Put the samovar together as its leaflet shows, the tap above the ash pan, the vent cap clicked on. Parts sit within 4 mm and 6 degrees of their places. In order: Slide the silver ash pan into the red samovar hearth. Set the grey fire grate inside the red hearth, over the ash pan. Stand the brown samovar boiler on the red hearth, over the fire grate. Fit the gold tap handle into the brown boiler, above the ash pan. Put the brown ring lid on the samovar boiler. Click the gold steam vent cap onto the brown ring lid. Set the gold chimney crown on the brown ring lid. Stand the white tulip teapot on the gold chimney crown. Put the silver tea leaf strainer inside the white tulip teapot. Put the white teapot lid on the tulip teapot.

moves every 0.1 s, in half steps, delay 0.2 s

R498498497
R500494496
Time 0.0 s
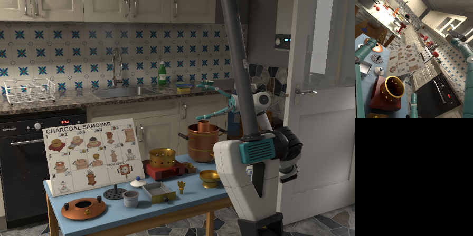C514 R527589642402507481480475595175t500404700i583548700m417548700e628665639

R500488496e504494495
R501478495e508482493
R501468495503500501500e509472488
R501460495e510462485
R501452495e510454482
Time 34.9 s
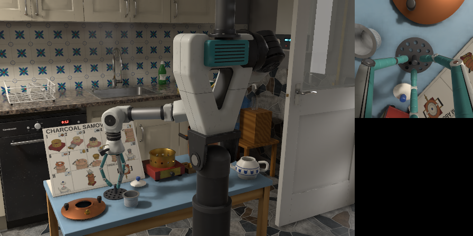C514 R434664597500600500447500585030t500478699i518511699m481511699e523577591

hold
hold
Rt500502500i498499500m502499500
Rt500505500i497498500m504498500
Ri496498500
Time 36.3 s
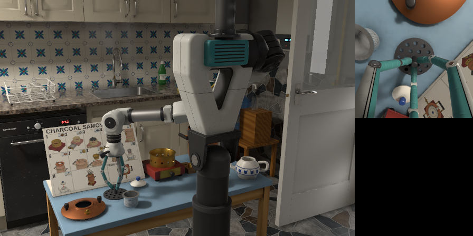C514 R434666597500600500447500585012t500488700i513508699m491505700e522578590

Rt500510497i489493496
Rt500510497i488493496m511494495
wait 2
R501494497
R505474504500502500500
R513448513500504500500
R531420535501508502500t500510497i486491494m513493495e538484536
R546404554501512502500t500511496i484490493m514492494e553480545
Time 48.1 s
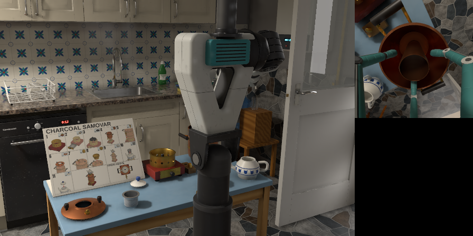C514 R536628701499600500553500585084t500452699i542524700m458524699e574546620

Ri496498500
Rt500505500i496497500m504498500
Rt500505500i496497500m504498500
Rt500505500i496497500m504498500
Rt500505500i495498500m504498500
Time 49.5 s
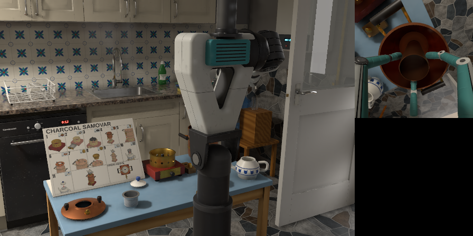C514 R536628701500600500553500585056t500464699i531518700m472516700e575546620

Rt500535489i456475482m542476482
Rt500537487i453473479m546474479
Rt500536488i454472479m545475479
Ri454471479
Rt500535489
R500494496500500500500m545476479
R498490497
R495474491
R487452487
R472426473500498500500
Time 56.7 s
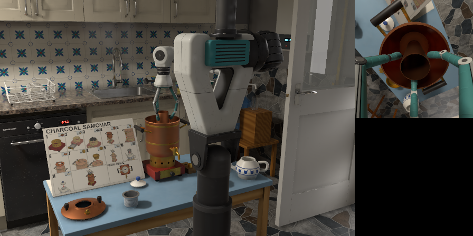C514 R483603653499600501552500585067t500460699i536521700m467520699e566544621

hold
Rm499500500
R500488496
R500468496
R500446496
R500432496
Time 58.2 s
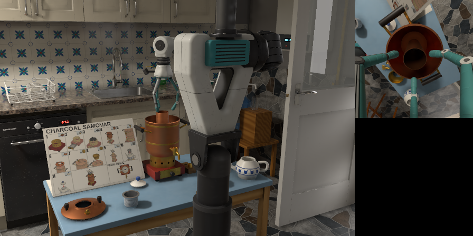C514 R483592653499600501552500585076t500456699i539523700m462522699e566539622

hold
hold
R501498497
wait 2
R506484487500498500500t500505500i495497499m505497500
R515472475500496500500t500511500i490494499m509494500e523484503
R534466449502492499500t500512500i490494500m510494500e550478502
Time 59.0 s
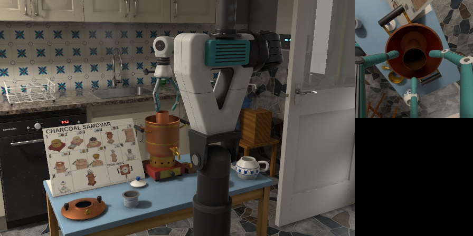C514 R483592653499600501552500585076t500456699i539523700m462522699e566539622

R555472425502488499500t500503500i496498500m504498500e577472500
R570488404499486498500t500511498i485491497m515492497e593476495
R577504395499486498500t500503500i497498500m503498500
R573530397497486499500t500511498i489493497m511493497
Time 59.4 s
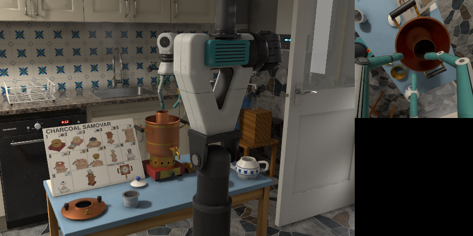C514 R489588645499600502548499588055t500466699i529517699m471517699e572536622

R569554402499484498500t500497501i505503502m495503502
R562576413497484499500
R556590422498484497500
R547602432498484497500
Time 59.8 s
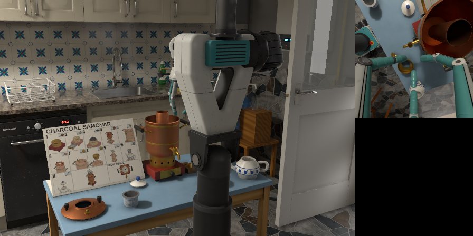C514 R502594628499600502540498592039t500473699i522513698m478513698e588535620

R543608439499484498500
R539614444499484498500
R536616448500484500500
R534616449500484500500e537546468
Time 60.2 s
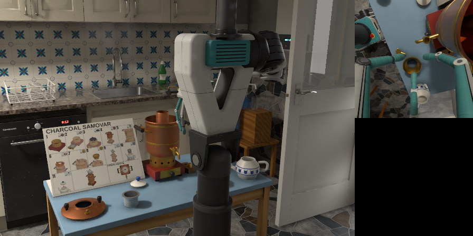C514 R510611617500600502531498595047t500470699i526515700m474515700e598541616

R534618452500484500500e532544469
R534618452499484498500
R534618452500484500500
R532616453500484500500
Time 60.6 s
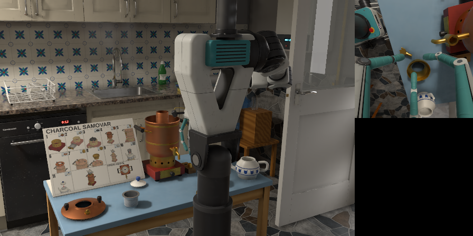C514 R517632609501600501522499598047t500470699i526515700m474515700e604549611

R531612455500486500500
R527598463500488500500
R519580470500490500500
R510550482
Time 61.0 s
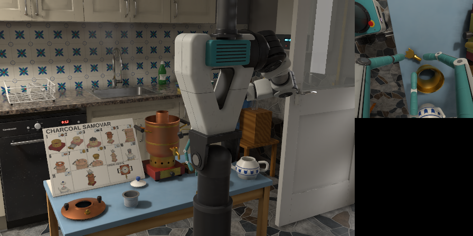C514 R522652601501600501513499599047t500470699i526515700m474515700e607555607

hold
hold
hold
hold
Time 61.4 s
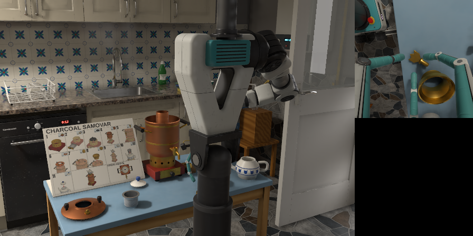C514 R524661599501600501509499600047t500470699i526515700m474515700e607559605

R502514499
R504530500
R504544500
R503544501
R502542499
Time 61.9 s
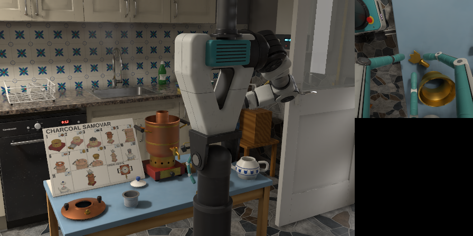C514 R525664599501600501510499600047t500470699i526515700m474515700e607560604

R501536497
R501524497
hold
hold
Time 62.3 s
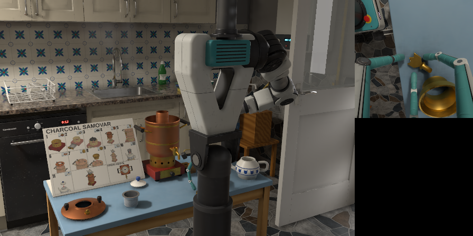C514 R525671599501600501509499600047t500470699i526515700m474515700e606563603

hold
R499498498
R499502498500502500500
hold
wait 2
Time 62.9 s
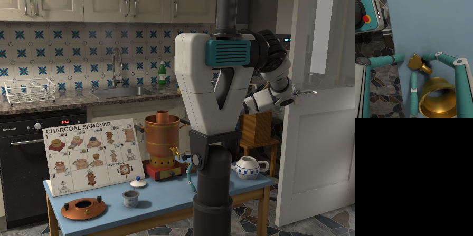C514 R525672599501600501510499600047t500470699i526515700m474515700e606563603

hold
R498500497
hold
hold
R501498497i501500500
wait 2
Rt500505500i496497500m505497500
hold
Ri496497500
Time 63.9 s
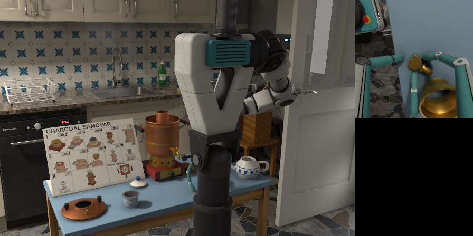C514 R525673599501600501510499599047t500470699i526515700m474515700e606564603

Rt500504500i496498500m505497500
Rt500504500i495498500m505497500
Rt500504500m505497500
Rt500504500i499500500m500500499
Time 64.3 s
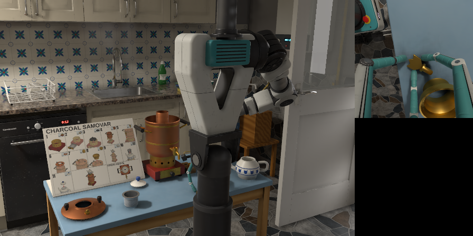C514 R525673599501600501510499599035t500477699i521512700m480512700e606564603

Rt500502500i497498499m504498499
R499500498t500505498i491495497m509495497
Rt500506498i490494497m511493497
Rm510494497
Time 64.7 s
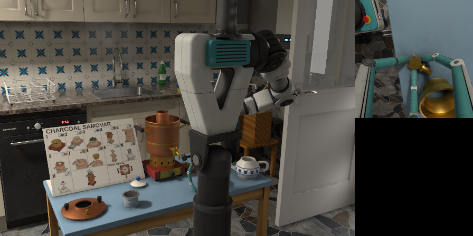C514 R525673599501600501510499599031t500479700i520512700m481511700e606564603

hold
R498500497m509495497
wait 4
R501500497
hold
hold
R499496498
R499490498
R499484498
R500480496
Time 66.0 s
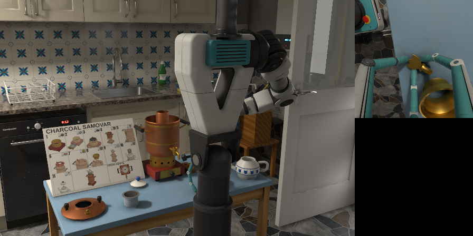C514 R525673599501600501510499599030t500479699i519511699m482510699e606564603

R500478496
R499474498
R499472498
R499470498
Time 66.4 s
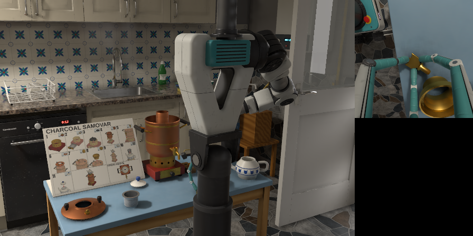C514 R525670599501600501510499599025t500481699i517510699m485509699e606563603

R500470496
R500470496
R501478497
R499486498
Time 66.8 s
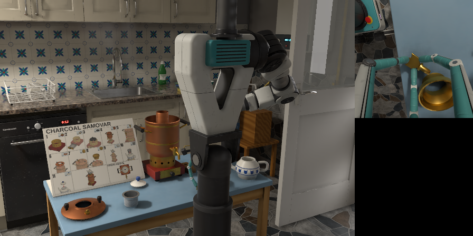C514 R525666599501600501510499599025t500481699i517510699m485509699e607561604

R499494498
hold
hold
R499486498503508505500
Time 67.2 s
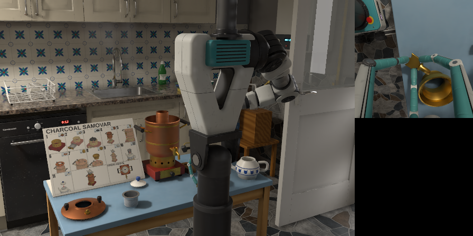C514 R525663599501600501510499599025t500481699i517510699m485509699e608560604

R498474501504514511500
R498464504507524519500
R496464505508530525500
R494468506508534528500
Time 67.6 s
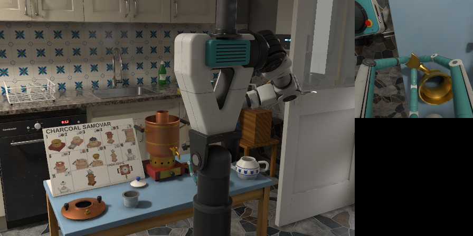C514 R525661599497600502515498599025t500481699i517510699m485509699e609559604

R494468506507536531500i495496498m506495498
R492468507505536532500
R492468507504534533500
R492468507501534532500
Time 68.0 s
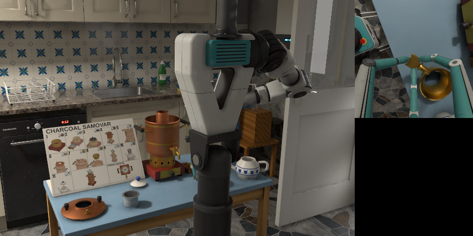C514 R523655601482598509535498594024t500481699i517509699m485508699e618554601

R492468507501534532500
R494470506499532533500
R492470507497532534500
R492470507496532535500
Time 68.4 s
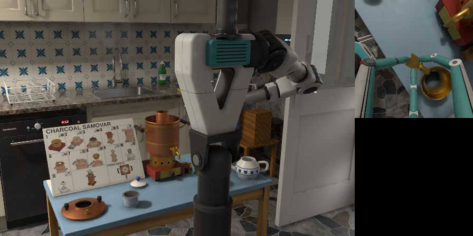C514 R521650604466593515553506585024t500481699i517509699m484508699e626549596

R492470507496532535500
R492470507496530535500
R492472507494530536500
R492472507492528537500
